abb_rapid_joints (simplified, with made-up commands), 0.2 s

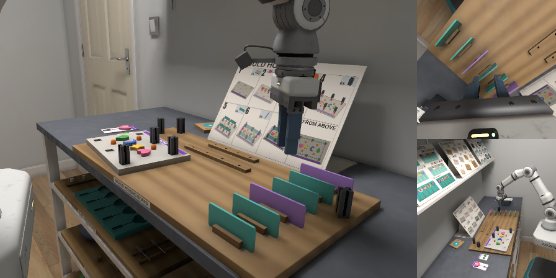R joints 8 29 98 0 54 13, 600 -74 139, 0 0 -100, 36 93 0, 34. Torso joints 449. Camera 241 -497 305, 41 86 -29, 90 -43 2
MoveAbsJ [7.8,28.7,97.6,-0.1,53.9,13.2], v10, fine, tool0;
g_MoveTo 34.1;
Set_torso [448.7];

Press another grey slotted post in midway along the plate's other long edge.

MoveAbsJ [11.5,34.1,88.6,-0.1,57.3,13.8], v300, fine, tool0;
